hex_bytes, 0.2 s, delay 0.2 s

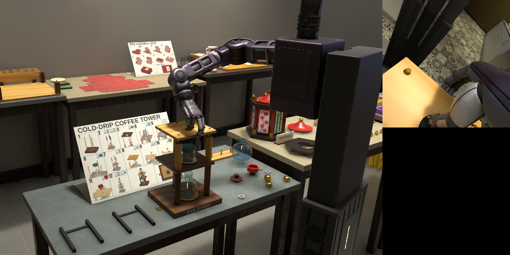R 28 478 1326, -1 100 3, 59 3 -81, 37, tips 13 12 105, 20 62 105, 5 62 105, -8 35 48, -17 32 45. Base. Camera 777, 1 33 94, 100 -3 0

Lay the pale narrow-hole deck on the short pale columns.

80280383B800800800BA9800800800800800800800800800800800800800800800800800800
